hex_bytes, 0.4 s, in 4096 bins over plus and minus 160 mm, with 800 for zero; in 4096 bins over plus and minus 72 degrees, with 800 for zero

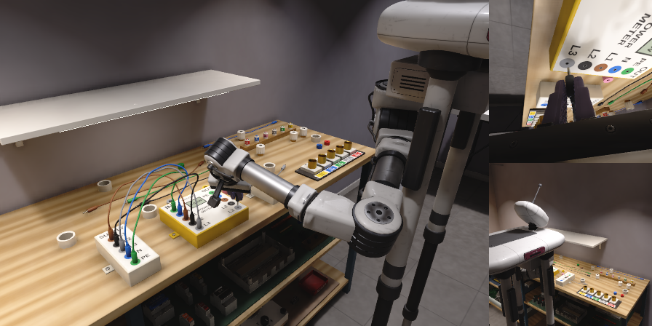R -23 518 860, 14 82 55, -97 0 24, 11. Base. Camera 611, 0 43 90, 100 0 0

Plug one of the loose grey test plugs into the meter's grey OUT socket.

84580286F800800800FFF800800800
